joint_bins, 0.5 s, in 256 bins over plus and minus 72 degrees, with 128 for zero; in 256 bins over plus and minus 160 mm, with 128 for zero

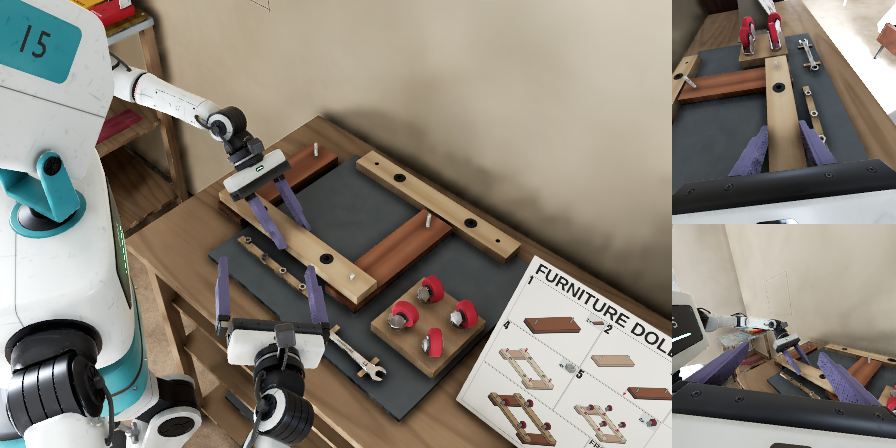R joints 11 57 -8 133 -55 47 -33, 353 -67 255, 15 99 -7, 94 -16 -29, 128. L joints 56 74 -69 119 -84 42 -29, 452 180 50, 33 -63 -71, -89 -46 0, 55. Torso joints 297. Base. Camera 246 -741 1076, 21 65 -73, 95 -30 1

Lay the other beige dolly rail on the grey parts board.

128 128 128 128 128 128 128 255 130 129 129 129 129 130 129 132 128 128 128 128
